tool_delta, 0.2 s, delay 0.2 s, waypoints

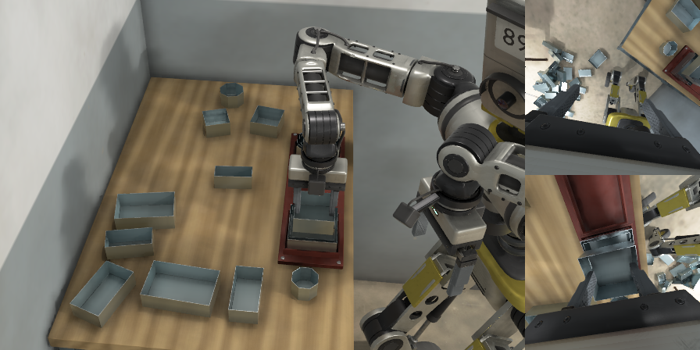R 113 959 940, 0 100 -1, 99 0 -11, 59. L 269 761 643, 0 100 0, -26 0 97, 110. Base. Camera 1065, 0 68 73, 100 -1 0

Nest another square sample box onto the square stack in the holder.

R507500499500500501511 L500500501500500500500
